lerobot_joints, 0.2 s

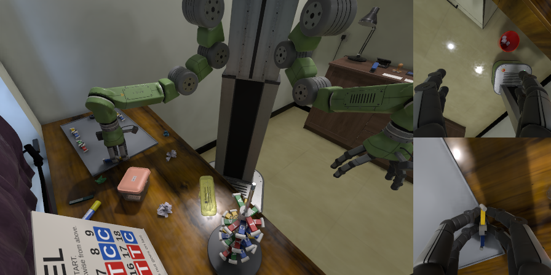R joints 37 -20 69 47 140 118 68, 401 -441 26, 0 0 -100, 82 57 0, 6, tips 18 -9 147, 18 13 147, -18 14 147, -18 -13 147. L joints 35 -35 82 71 105 165 160, 358 389 156, 0 0 -100, 0 -100 0, 126, tips 18 74 147, 18 -74 147, -18 -74 147, -18 74 147. Torso joints 695. Base. Camera 840 27 579, -76 -19 -63, -27 96 3
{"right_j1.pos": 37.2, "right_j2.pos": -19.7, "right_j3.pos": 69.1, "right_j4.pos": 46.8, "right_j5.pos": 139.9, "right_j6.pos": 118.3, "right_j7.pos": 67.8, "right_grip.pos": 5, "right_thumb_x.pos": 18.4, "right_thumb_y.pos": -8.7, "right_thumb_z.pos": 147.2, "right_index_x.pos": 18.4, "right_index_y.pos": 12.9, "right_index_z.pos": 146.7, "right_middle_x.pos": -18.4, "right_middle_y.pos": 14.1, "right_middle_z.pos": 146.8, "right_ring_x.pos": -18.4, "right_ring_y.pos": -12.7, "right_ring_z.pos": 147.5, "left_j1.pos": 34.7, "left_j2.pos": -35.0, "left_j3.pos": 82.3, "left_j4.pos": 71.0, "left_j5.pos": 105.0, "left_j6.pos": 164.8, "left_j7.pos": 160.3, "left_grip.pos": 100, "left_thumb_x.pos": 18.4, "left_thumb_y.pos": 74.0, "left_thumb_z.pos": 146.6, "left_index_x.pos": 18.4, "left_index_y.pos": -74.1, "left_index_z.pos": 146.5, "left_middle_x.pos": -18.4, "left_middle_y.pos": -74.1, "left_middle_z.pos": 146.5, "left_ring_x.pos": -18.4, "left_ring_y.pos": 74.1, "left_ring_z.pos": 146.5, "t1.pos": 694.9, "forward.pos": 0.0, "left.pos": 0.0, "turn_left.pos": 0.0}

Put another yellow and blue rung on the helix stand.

{"right_j1.pos": 37.3, "right_j2.pos": -19.8, "right_j3.pos": 69.6, "right_j4.pos": 46.7, "right_j5.pos": 139.6, "right_j6.pos": 118.9, "right_j7.pos": 67.3, "right_grip.pos": 0, "right_thumb_x.pos": 18.4, "right_thumb_y.pos": -4.7, "right_thumb_z.pos": 145.2, "right_index_x.pos": 18.4, "right_index_y.pos": 6.9, "right_index_z.pos": 144.7, "right_middle_x.pos": -18.4, "right_middle_y.pos": 8.1, "right_middle_z.pos": 144.8, "right_ring_x.pos": -18.4, "right_ring_y.pos": -4.7, "right_ring_z.pos": 144.5, "left_j1.pos": 34.7, "left_j2.pos": -35.0, "left_j3.pos": 82.3, "left_j4.pos": 71.0, "left_j5.pos": 104.9, "left_j6.pos": 164.8, "left_j7.pos": 160.3, "left_grip.pos": 100, "left_thumb_x.pos": 18.4, "left_thumb_y.pos": 74.0, "left_thumb_z.pos": 146.6, "left_index_x.pos": 18.4, "left_index_y.pos": -74.1, "left_index_z.pos": 146.5, "left_middle_x.pos": -18.4, "left_middle_y.pos": -74.1, "left_middle_z.pos": 146.5, "left_ring_x.pos": -18.4, "left_ring_y.pos": 74.1, "left_ring_z.pos": 146.5, "t1.pos": 694.9, "forward.pos": -0.1, "left.pos": -0.2, "turn_left.pos": 0.0}
